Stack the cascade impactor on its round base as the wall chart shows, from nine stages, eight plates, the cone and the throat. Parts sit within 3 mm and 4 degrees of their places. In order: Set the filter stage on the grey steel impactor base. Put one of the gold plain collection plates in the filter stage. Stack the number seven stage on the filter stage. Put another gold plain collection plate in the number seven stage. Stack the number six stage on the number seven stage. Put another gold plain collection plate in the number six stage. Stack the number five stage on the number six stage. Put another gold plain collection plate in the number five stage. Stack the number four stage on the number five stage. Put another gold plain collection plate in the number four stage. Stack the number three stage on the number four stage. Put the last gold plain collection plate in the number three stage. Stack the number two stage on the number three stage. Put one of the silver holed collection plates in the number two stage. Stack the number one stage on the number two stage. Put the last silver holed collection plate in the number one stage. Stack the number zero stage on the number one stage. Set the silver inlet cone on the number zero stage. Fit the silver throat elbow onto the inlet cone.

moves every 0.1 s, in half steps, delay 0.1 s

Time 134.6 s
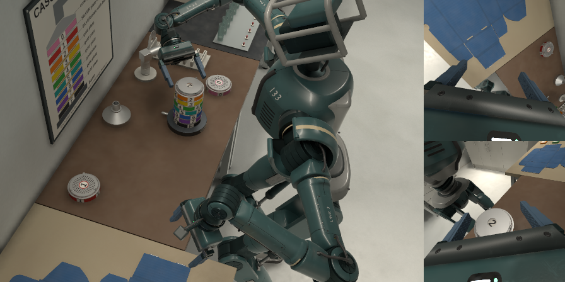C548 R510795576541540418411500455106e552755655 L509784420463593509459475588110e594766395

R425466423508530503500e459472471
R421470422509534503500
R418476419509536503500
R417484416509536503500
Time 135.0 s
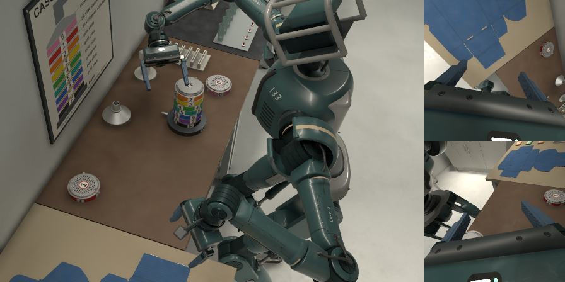C548 R492787558522547414403501475110e542749648 L509784420463593509459475588110e594766395

R416492418509536503500
R417502421510536501500
R418510419511534499500e449466432
R417518421511534499500
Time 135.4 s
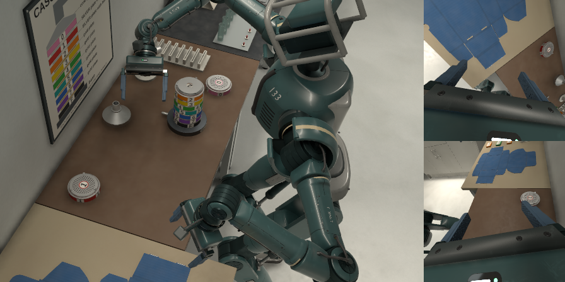C548 R474785541500553415400501501110e532744637 L509784420463593509459475588110e594766395

R419526421511536499500
R422536425511536499500
R424546427511534499500
R426556432511534499500
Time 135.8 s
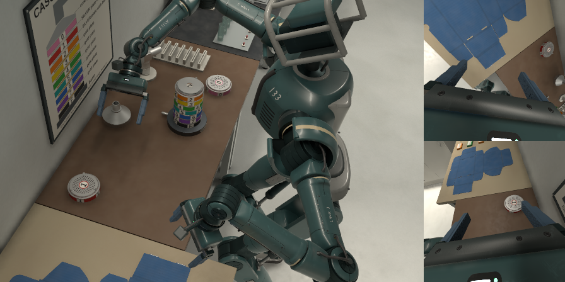C548 R457791524480560422403501526110e521739619 L509784420463593509459475588110e594766395

R431564436510536497500
R435574442510536497500
R442584448510534495500
R451596458510534495500
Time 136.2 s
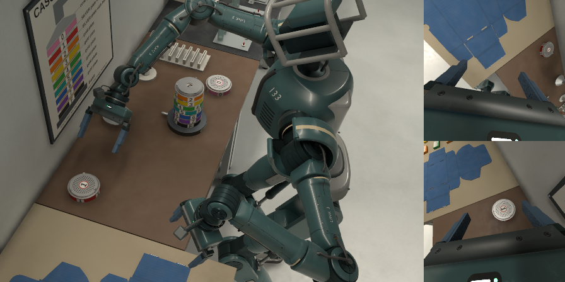C548 R443805510464566434413501549110e514739597 L509784420463593509459475588110e594766395

R462600468510534495500
R479592482507526498500
R492576493504516499500
R497546501503508499500
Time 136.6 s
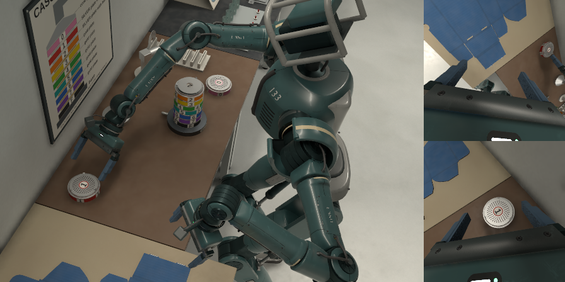C548 R436825504453570446424500565110e512747575 L509784420463593509459475588110e594766395

R499516502
hold
hold
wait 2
R487520487
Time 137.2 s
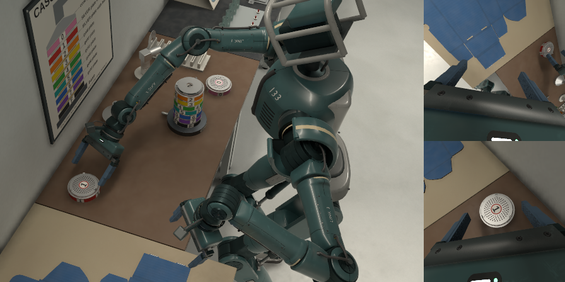C548 R436829504453571448426500567110e512751573 L509784420463593509459475588110e594766395

R477540475e502578477 Le500502500
R483556477e507590479
R490556492e509578486
R499542497e508554494
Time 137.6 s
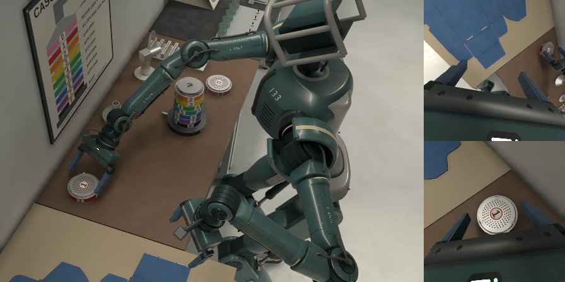C548 R433836501453571448426500567110e513763569 L509784420463593509459475588110e594766395

R500528500
hold
R500504500
hold
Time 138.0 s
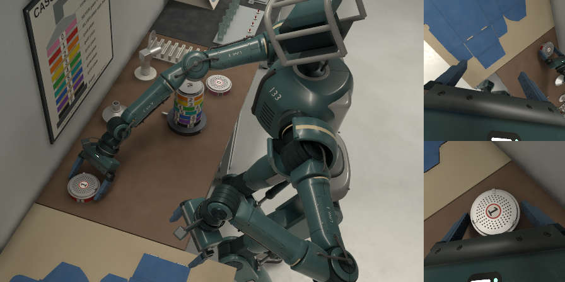C548 R432843501453571448426500567110e514772568 L509784420463593509459475588110e594766395

R501500498500500500478
hold
R500500500
hold
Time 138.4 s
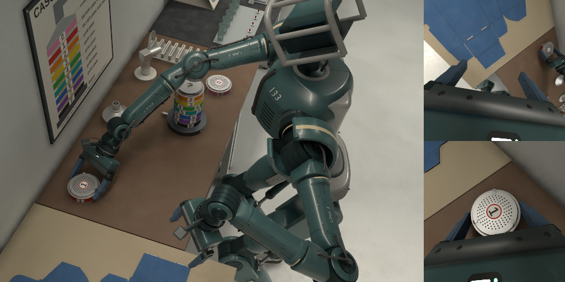C548 R432843501453571448426500567098e514772568 L509784420463593509459475588110e594766395

hold
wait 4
R500490500
R502474501e492478516
R506444508499496502500e486448540
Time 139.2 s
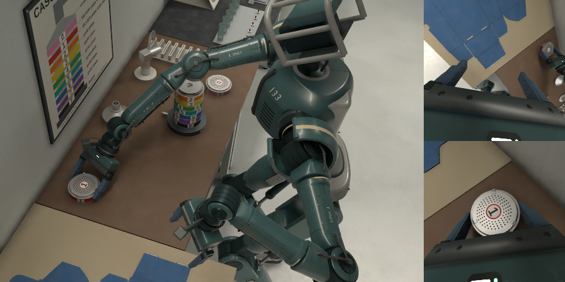C548 R433842501453571448426500567097e514771568 L509784420463593509459475588110e594766395

R516424520500492500500e484422558
R527414539500484500500e486416578 Le500502500
R538414549498478499500
R545418560498474499500
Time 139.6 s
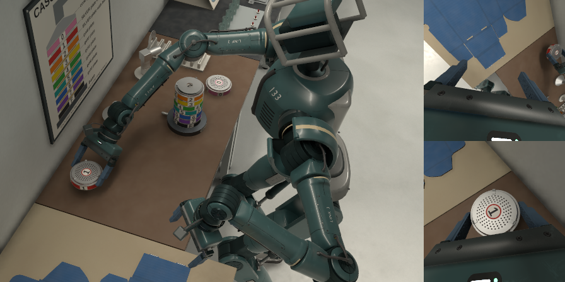C548 R436828505456571446422499563097e511757580 L509784420463593509459475588110e594766395

R552424564500474500500
R554432570500472500500
R557440573500472500500
R560446578500472500500
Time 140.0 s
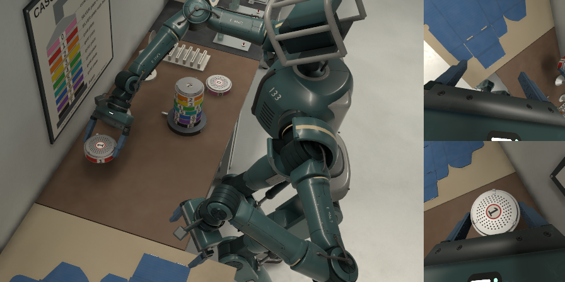C548 R445814517465571439413499549097e513746603 L509784420463593509459475588110e594766395

R561450580500472500500
R563456581499472497500
R564462584499472497500
R564464584500472500500
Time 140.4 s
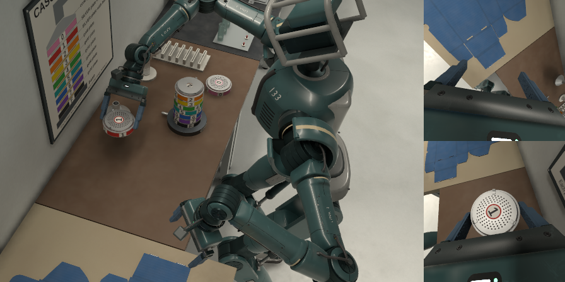C548 R460802536480571433404500528097e522744624 L509784420463593509459475588110e594766395

R565468586500472500500e556500572
R567472587501472498500e557500566
R567476587501472498500e558506560
R567480587498472499500e561510557
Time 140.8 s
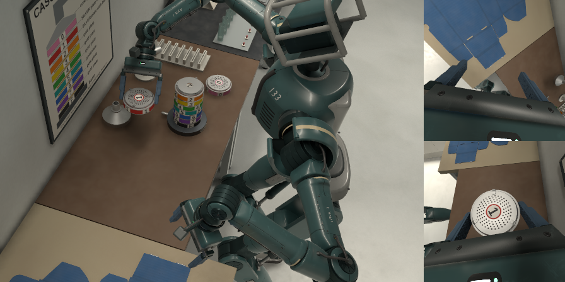C548 R472796551492571430401500511097e534745640 L509784420463593509459475588110e594766395

R569486589498472499500e561510551
R568490591500472500500
R569496589501474498500
R560500578501480498500
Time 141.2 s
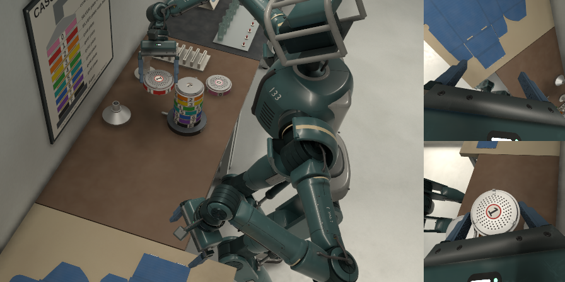C548 R488792573508571430401500489097e547747651 L509784420463593509459475588110e594766395

R549504561498486499500
R526504534498492499500
R509502511
hold
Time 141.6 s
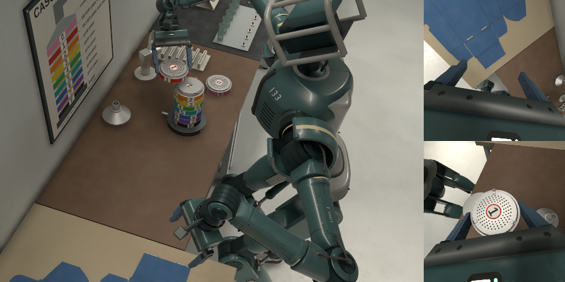C548 R498792586515571431402500478097e557750657 L509784420463593509459475588110e594766395

hold
R528500486
R556504473
R559506470
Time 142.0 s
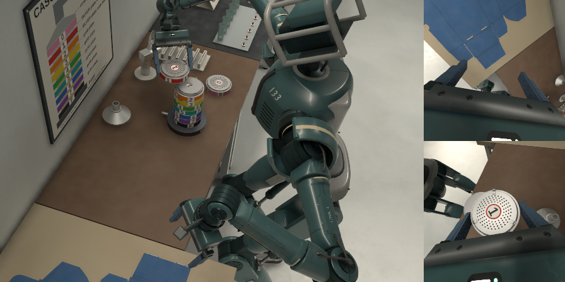C548 R500793584516571431402500478097e558750657 L509784420463593509459475588110e594766395

R548508476
R532512486
R520516492
R508522496
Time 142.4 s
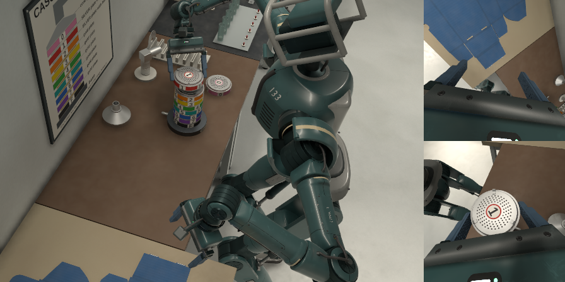C548 R511795579515571431402500478097e564752660 L509784420463593509459475588110e594766395

R503524499
R500520500e498498499
R498514499
R498506499
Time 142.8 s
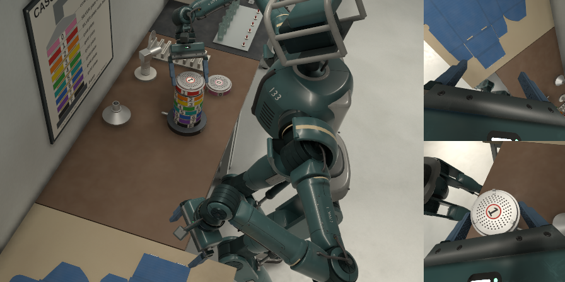C548 R512800579516571431402500478097e564752660 L509784420463593509459475588110e594766395

hold
hold
R500500500500500500513
hold
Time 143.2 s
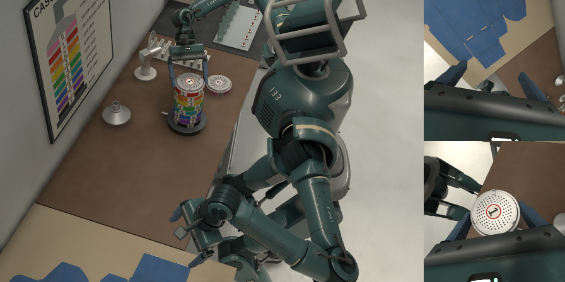C548 R512801579516571431402500478097e563752660 L509784420463593509459475588110e594766395

hold
hold
hold
hold
R500472500
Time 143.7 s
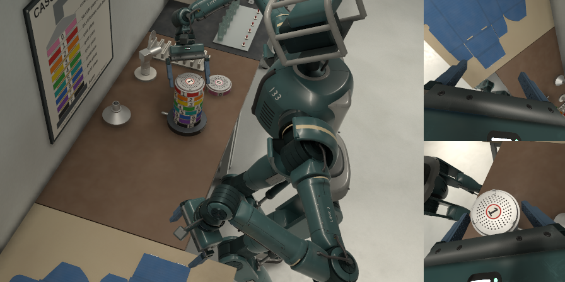C548 R512801579516571431402500478110e563752660 L509784420463593509459475588110e594766395

R498446506502498501484
R487450538508494503500
R473470571515486505500
R468486582521480505500
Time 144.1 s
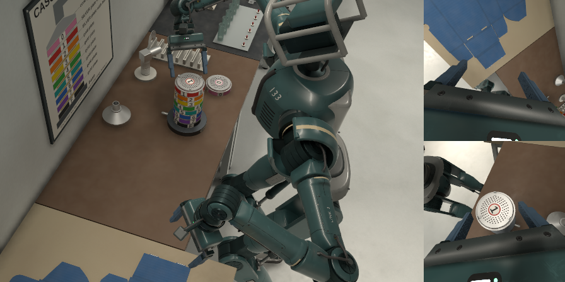C548 R511793582516573433403500476097e564751660 L509784420463593509459475588110e594766395

R469496578525476508500e480482491
R472504575528476512500e479478488
R472506575528476512500
R471508577527476514500
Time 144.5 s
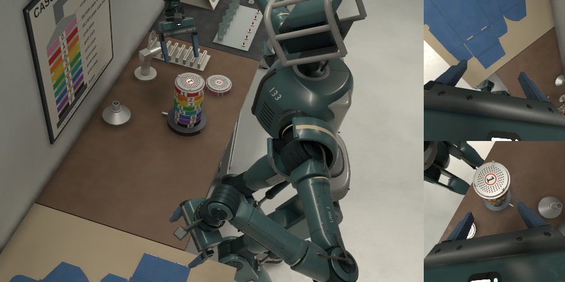C548 R504791601521585452409500459094e561747658 L509784420463593509459475588110e594766395

R472510575525474513500
R472512575525474515500
R472516575524476517500
R474518576523476519500
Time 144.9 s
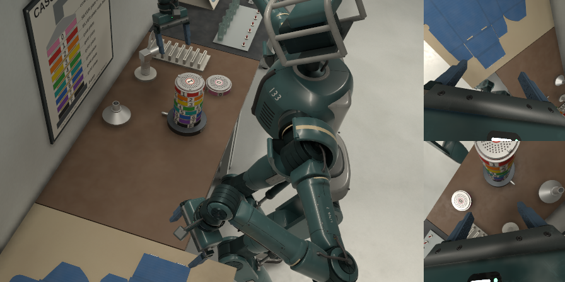C548 R499793615520593470417500444094e558746657 L509784420463593509459475588110e594766395

R474518576523476519500
R473520573523476520500
R473522573521476520500e513502506
R473524573520476522500e516504508
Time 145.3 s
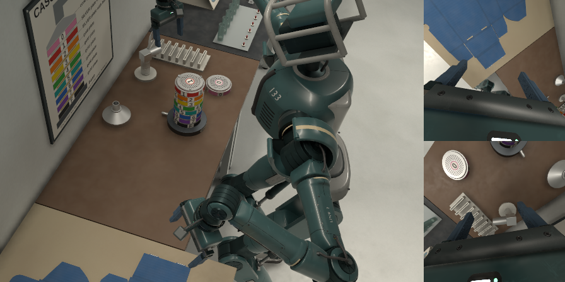C548 R492798634509599491430500429094e559747657 L509784420463593509459475588110e594766395

R473526573519476524500e522510510
R473528571517476523500e524516510
R473530571515474524500e526516511
R473536571515474524500e532514511
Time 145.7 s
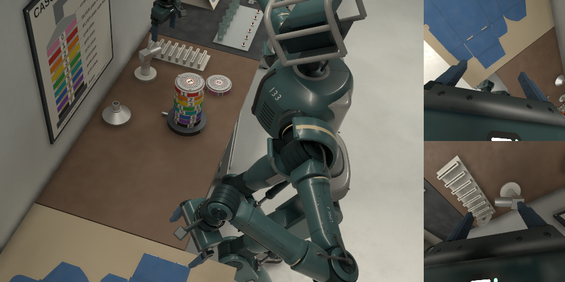C548 R487803649493600505444500417094e564749659 L509784420463593509459475588110e594766395

R474538569514476526500
R475540566514476528500
R476542564512478525500
R478544558508482520500
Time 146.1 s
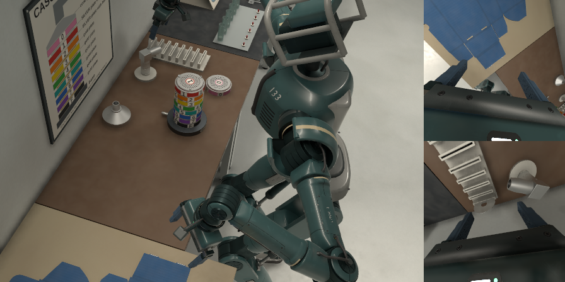C548 R481812664472595512461500408094e570752662 L509784420463593509459475588110e594766395

R481540549506488515500
R488526528503494510500
hold
R500500500
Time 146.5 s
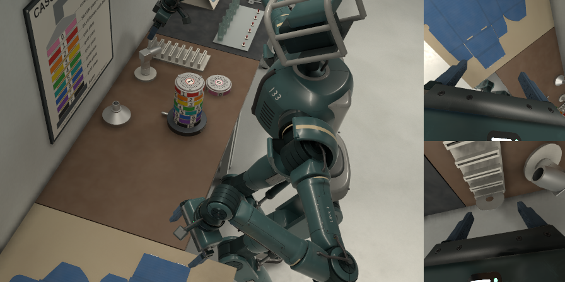C548 R478819673463592513468500405094e572755662 L509784420463593509459475588110e594766395

hold
R499502502
R496518511
R493538519
R495560515
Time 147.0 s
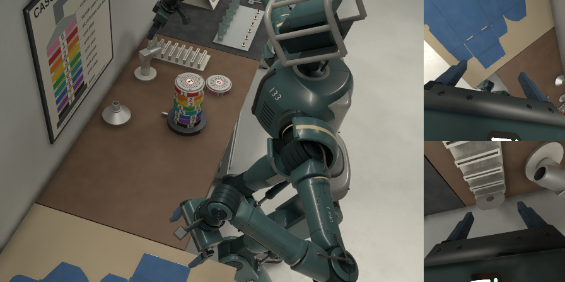C548 R478820674463592513468500405094e572755662 L509784420463593509459475588110e594766395

R497570508499500502496
R499556502
R499530502
R498512499
